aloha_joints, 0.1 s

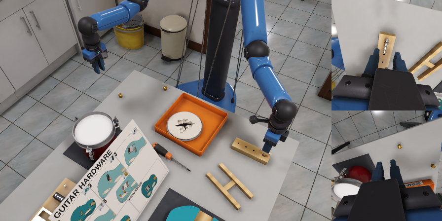R joints -12 55 52 0 -105 97, 704 -86 219, 1 1 -100, -100 -8 -1, 18. L joints 50 41 58 0 -99 52, 459 663 109, 0 0 -100, 98 21 0, 34. Torso joints 725. Base. Camera 1155 819 1100, -43 -46 -78, -70 71 -3
[0.871, 0.719, 1.006, 0.003, -1.727, 0.907, 0.36, -0.204, 0.955, 0.901, 0.002, -1.840, 1.692, 0.20, 0.725, 0.000, 0.000, 0.000]

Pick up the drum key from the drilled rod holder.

[0.869, 0.721, 0.946, 0.002, -1.668, 0.909, 0.36, -0.204, 0.958, 0.892, 0.003, -1.835, 1.692, 0.20, 0.725, 0.000, 0.000, 0.000]
